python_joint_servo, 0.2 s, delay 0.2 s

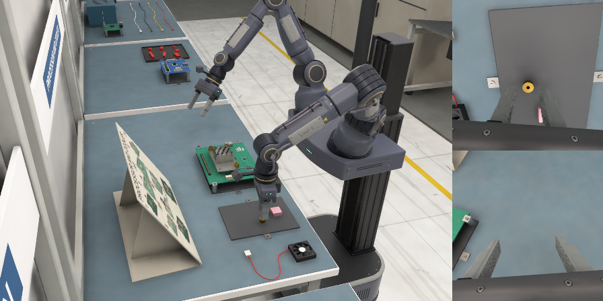R joints 0 24 -11 112 44 9 103, 544 -236 116, 60 22 -77, 34 -94 0, 78. L joints 33 38 22 85 -39 58 -7, 506 377 50, 1 0 -100, -21 -98 0, 34. Torso joints 524. Base. Camera 957 1341 908, -28 -81 -52, -95 32 0
right.servo_j([0.002, 0.412, -0.197, 1.962, 0.775, 0.165, 1.790])
right.gripper.move(0.078)
left.servo_j([0.571, 0.669, 0.382, 1.489, -0.685, 1.021, -0.122])
left.gripper.move(0.034)
torso.move(0.524)
base.move(0.000, 0.000, 0.000)

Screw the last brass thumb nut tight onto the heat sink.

left.servo_j([0.578, 0.719, 0.363, 1.488, -0.696, 0.975, -0.120])
